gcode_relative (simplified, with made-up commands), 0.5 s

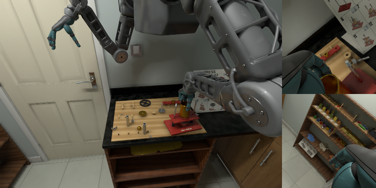R 412 -206 1342, 0 0 -100, 100 0 0, 96, tips 15 -12 123, 21 106 124, 4 106 125, -13 107 122. L -147 101 1020, 3 9 -100, 34 94 9, 48, tips 15 -14 125, 24 -77 126, 6 -77 126, -10 -43 55. Base. Camera 295 580 1465, -29 -81 -51, -94 35 -2

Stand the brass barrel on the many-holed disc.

T2 G91 G1 X0.7 Y1.8 Z-4.1 A-3.2 B1.3 C0.0 S32.9
T2 M100 (thumb) -0.9 -0.9 0.0
